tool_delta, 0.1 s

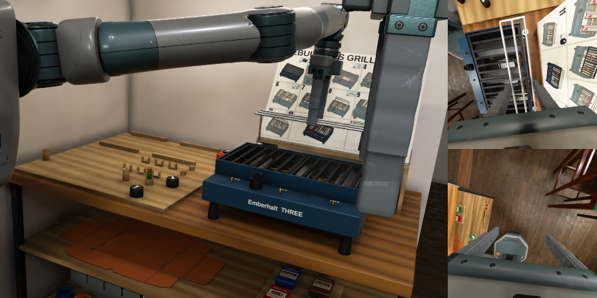R 133 107 350, 0 100 0, -30 0 -96, 128. L 259 231 1158, -3 100 -5, 42 6 91, 59. Base. Camera 468, 2 27 96, 100 -8 0

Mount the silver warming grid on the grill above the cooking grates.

R500500500500500500500 L499502506501500500490 B500500500
